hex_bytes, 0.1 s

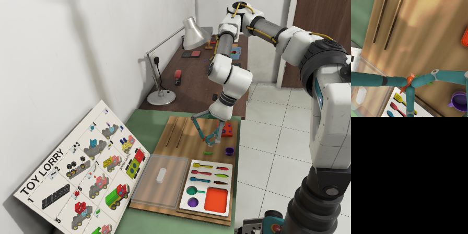R 48 642 704, -43 90 -3, 86 40 -33, 6, tips 0 -11 167, 8 6 167, -6 5 168. Camera 699, -5 58 81, 100 9 0

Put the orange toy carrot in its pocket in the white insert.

77782E7F37E3804664FFF800800800800800800800800800
